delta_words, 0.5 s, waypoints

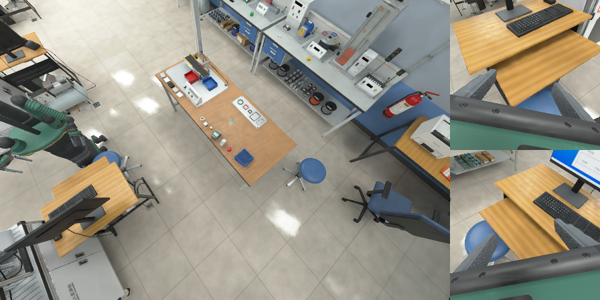R -1742 1384 323, 77 63 -15, 7 -31 -95, 110. L -1462 1515 583, 15 58 -80, -97 26 0, 107. Base. Camera 2434, 4 94 34, 100 -4 0

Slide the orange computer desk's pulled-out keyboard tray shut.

R right 26 down 51 near 108 tipaway 8 cw 14 tipright 6 L right 38 down 98 near 39 tipaway 3 ccw 19 tipleft 9 close 3
